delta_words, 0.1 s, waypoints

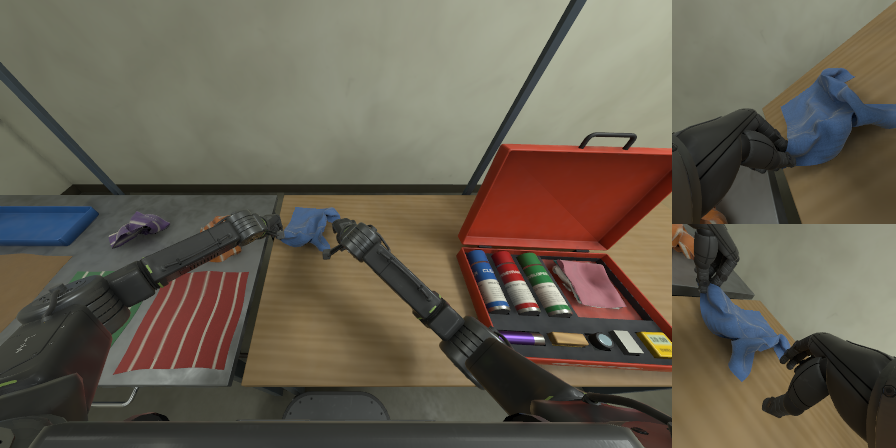R 11 556 422, -5 98 20, -25 -21 95, 50, tips 13 8 105, 18 70 105, 4 71 105, -10 71 102, -23 72 92. L -183 581 457, 13 99 7, -5 8 -100, 0, tips 11 -33 106, 17 -42 106, 4 -40 107, -10 -38 102, -24 -40 92. Base. Head 0 49. Camera 636, 0 75 66, 100 0 0

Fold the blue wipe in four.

R right 0 tipaway 0 close 1t500500500i500500500m500500500r500500500l500499500 L left 9 up 4 near 4 tipaway 2 cw 2 tipleft 1t503483494i499509497m500505497r500500500l500500500 E501500
